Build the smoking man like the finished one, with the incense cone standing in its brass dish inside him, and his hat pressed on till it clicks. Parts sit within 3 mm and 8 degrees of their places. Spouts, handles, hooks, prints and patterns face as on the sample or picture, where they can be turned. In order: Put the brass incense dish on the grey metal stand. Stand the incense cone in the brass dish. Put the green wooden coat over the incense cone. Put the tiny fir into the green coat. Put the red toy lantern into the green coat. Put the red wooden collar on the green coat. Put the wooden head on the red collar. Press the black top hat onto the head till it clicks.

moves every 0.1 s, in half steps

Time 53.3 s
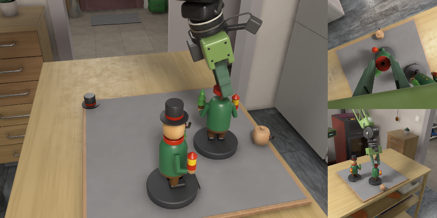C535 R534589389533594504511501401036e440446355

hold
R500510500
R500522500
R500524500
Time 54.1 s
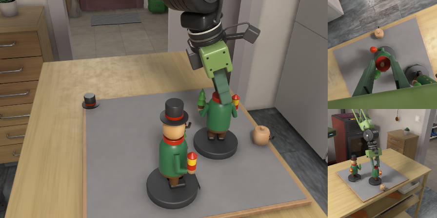C535 R534594389533594504511501401036e441449355

hold
hold
hold
hold
R506490502
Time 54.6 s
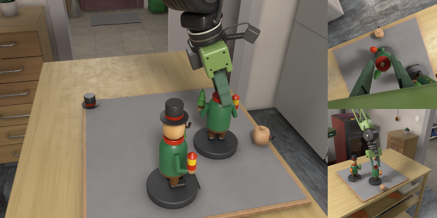C535 R534594389533594504511501401044e441449355

R516480503500504500500
R541482505500514502500
R565496505500522504507
R577510508500530506500
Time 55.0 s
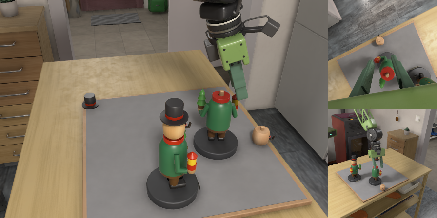C535 R544591390531595501499501400047e444452356

R575518508498534506509
R565530507498536506500
R555548506500536506500
R538560503502534504500
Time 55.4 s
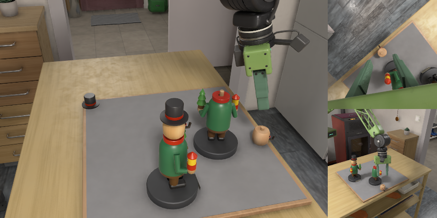C535 R557599391525596493473500404053e454467359

R524564502502530504500
R512558501500522502500
R506546500500514502500
R502530500500508500500
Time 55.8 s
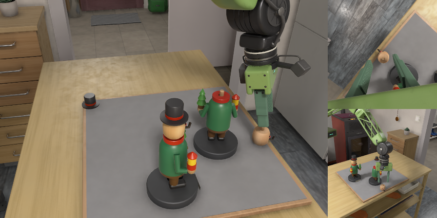C535 R559610391522597490459500409053e459479361

R502520500500506500500
hold
hold
hold
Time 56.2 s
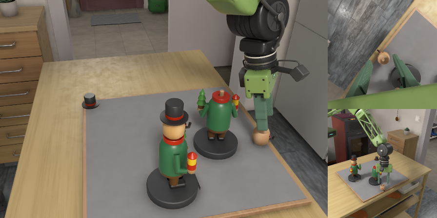C535 R560612391522597489457500410053e460481362

hold
R498518500
R498534498
R500544500
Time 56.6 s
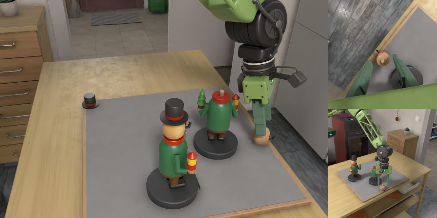C535 R559616391522597489457500410053e461483362

R500542500
R498534500
R500524500
R500514500
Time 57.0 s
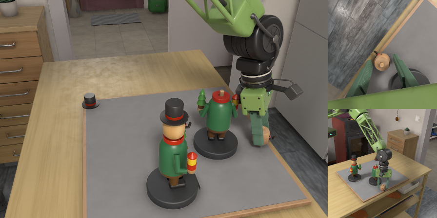C535 R559623391522597489457500410053e463488363

R500512500
hold
R500502500
R500500500500500500478
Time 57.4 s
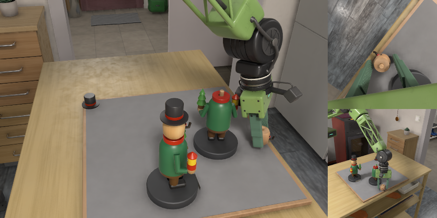C535 R559624391522597489457500410053e463489363

hold
hold
hold
hold
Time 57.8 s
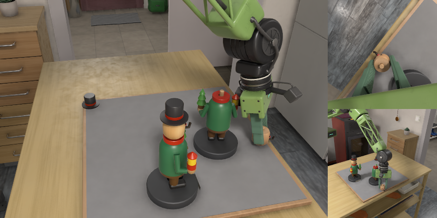C535 R559624391522597489457500410036e463489363

hold
R500500500500500500494
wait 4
R500486500500496500500
R500472500500490500500
R500458502500482500500
R498452502500472500500
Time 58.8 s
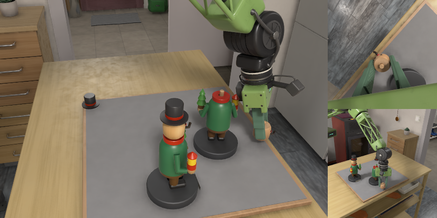C535 R559619391523597491464500407036e462485362

R496450502500466500500
R496452500500464500500
R496456502500464500500
R494460500500464502500
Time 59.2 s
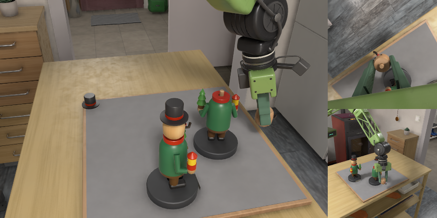C535 R559609392525597497489500401036e459476359

R492462501502464502500
R492464501502464500500
R490464501500464500500
R490466503500464500500
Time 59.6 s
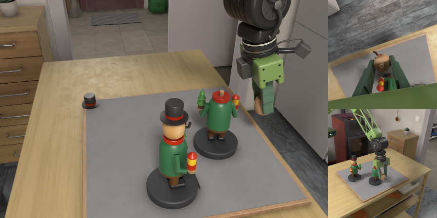C535 R557601392524597504516500401036e456469356

R488468501500464500500
R486468501500464500500
R484468501500462500500
R482472499500462502500
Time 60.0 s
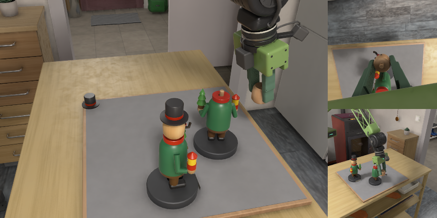C535 R554594392522597510542500409036e453463353

R480472498500464502500
R478470498500464500500
R476472498500464500500
R474478498500464500500
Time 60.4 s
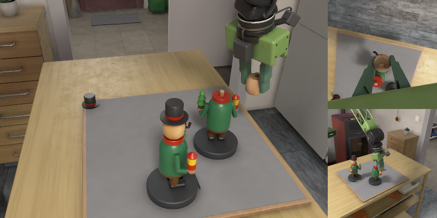C535 R549588392518597516565500424036e450458350

R470476496500462500500
R465476495500462500500
R463480495500464502500
R461480495500464502500
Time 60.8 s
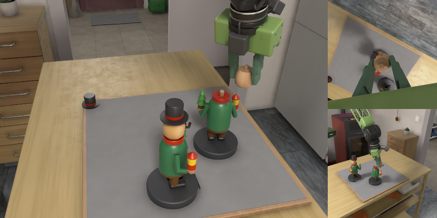C535 R542584391514597520583500444036e447452347

R457482495500466500500
R455484494500468500500
R461498495500474502500
R474510496500480502500
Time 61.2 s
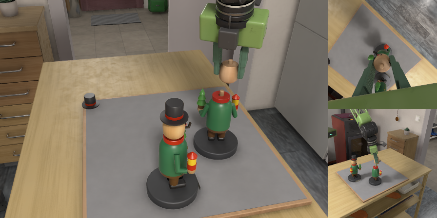C535 R533581390508597523594500465036e443446346

R486518497500488500500
R494516498
hold
hold
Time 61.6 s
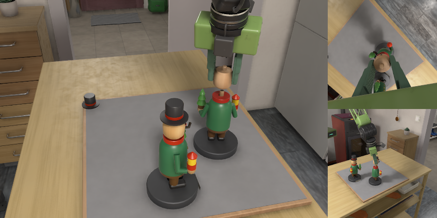C535 R531584390507597523595500470036e444447346

hold
R502508500
R504518500498500498500
R504518500
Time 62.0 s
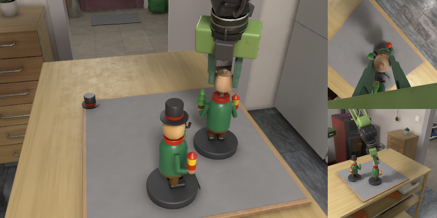C535 R532586390508597523595499470036e445448346

R500512500
hold
R500504500
hold
hold
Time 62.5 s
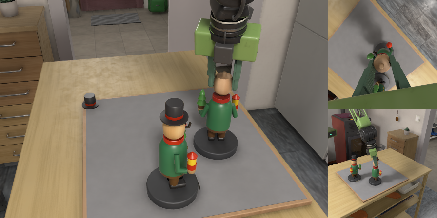C535 R532587390508597523595499470036e445449347

R500508500
R500514500
R500516500
R500514500
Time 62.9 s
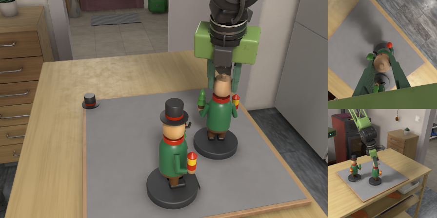C535 R532588390508597523595499470036e446450347

R500512500
R500512500500500500511
hold
hold
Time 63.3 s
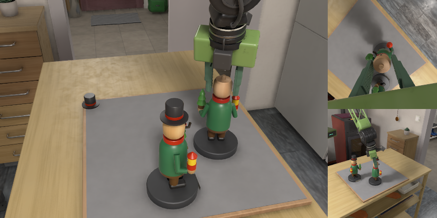C535 R532590390508597523595499470047e446450347

hold
hold
hold
hold
hold
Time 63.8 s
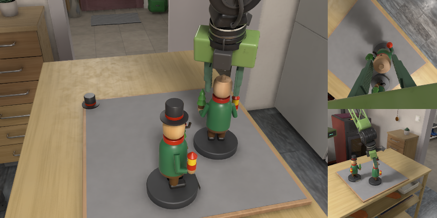C535 R532590390508597523595499470047e446451347

R500482500
R500464500
R496436500
R492420501498500500500
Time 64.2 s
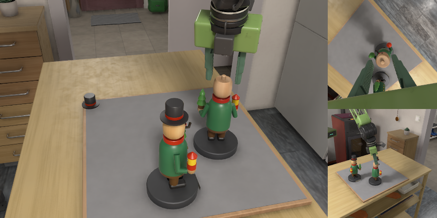C535 R531581390508597523595499470047e443446346

R484416501
R478422504498500502500
R470438502498500502500
R462450503496500500500
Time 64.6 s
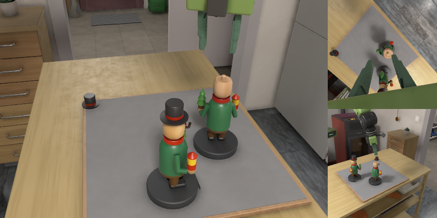C535 R526565390508597521595499470047e435437345

R452466504496500500500
R444480507496500502500
R434500507496500502500
R427516510496500502500
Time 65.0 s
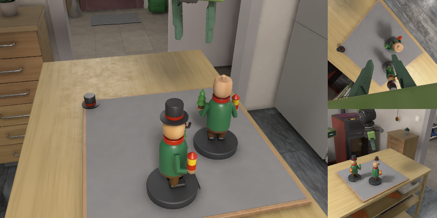C535 R513563392507598518595499470047e426429346

R419532511496500502500
R413542511494500502500
R411550517492500503500
R412552523492500503497
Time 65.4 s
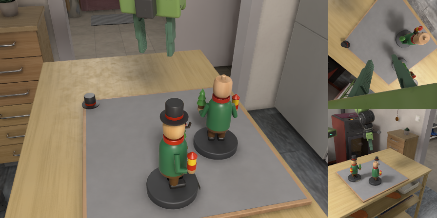C535 R495572395506599514595499470047e420426350

R412554529492500503500
R415552535494500504500
R419554543494500504500
R424554548492500503500
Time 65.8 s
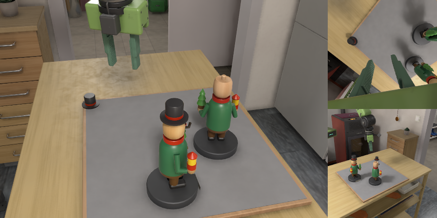C535 R477583403504599509595499469044e417427360

R426552556492500503500
R431552560494500502500
R433552564494500502500
R435554565494500502500
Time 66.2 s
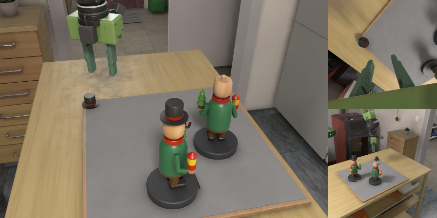C535 R463595416502600504595499469044e414432374

R441558565494500502500
R445562561494500502500
R450566552496500502500
R459564543498500502500
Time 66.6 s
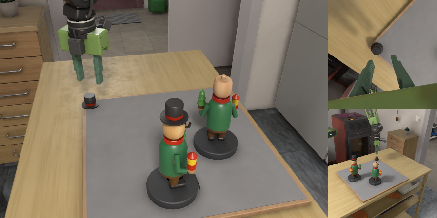C535 R451608429501600501595500470044e412441390

R474554528
R485544515498500500500
R494530504
R498518502
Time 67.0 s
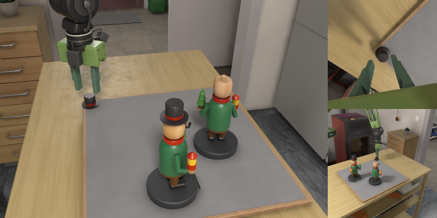C535 R449616432500600499595500469044e413448397

R500508500
hold
hold
hold
R502512498
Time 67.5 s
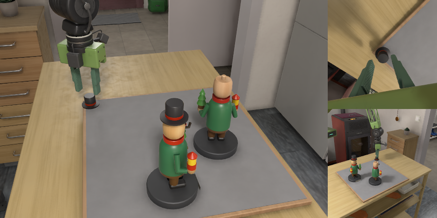C535 R449617432500600500595500469044e413449397

R502526498502500502500
R502536500
R502534500
R500526500
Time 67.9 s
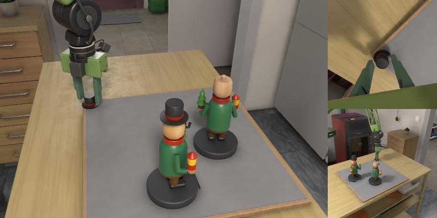C535 R449623431499600500595501470044e417454399

R500518498
R500512500
R500510500
R500506500
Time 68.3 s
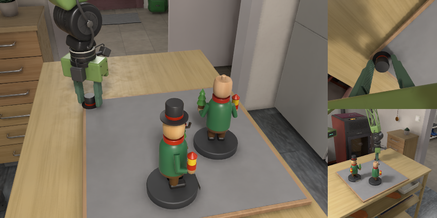C535 R449627431500600501595501469044e418456400

hold
hold
R500500500500500500477
hold
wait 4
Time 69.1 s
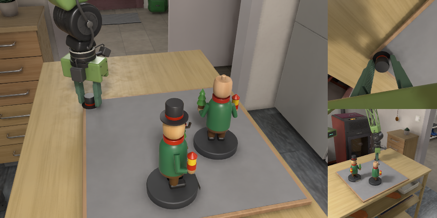C535 R449627431500600501595501469035e418456400

hold
hold
hold
hold
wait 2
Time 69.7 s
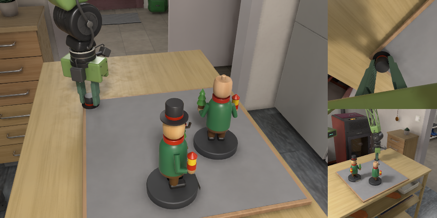C535 R449627431500600501595501469029e418456400

R502486500
R504470498
R515454491
R529448486
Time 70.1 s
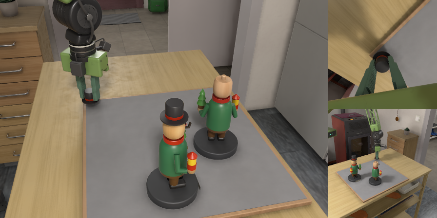C535 R450621431500600501595500469029e417452398

R548442476
R562442469
R573444464
R577448460
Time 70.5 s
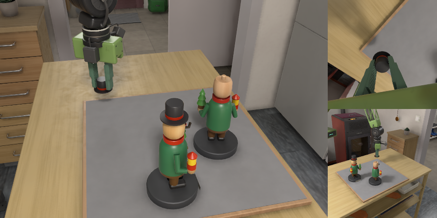C535 R463609424499600501595501469029e419445387

R581450459
R583452459
R583454457
R585456457
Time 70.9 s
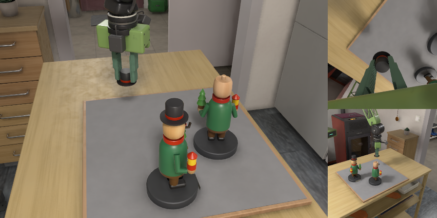C535 R480599415499600501595501469029e424442376

R583456457
R583456457
R583456457498500498500
R583456457
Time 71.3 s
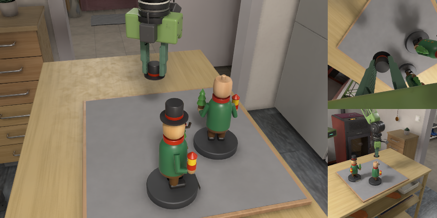C535 R495590407499600501595501469029e429441366

R583458459
R583458457
R583458459
R583458457
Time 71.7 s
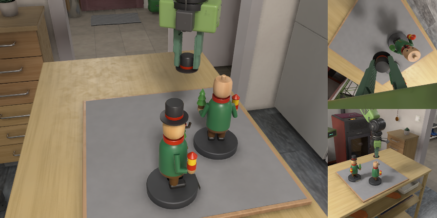C535 R513581398500600500595500470029e435443358

R579468461
R569478464
R550494474
R533508483
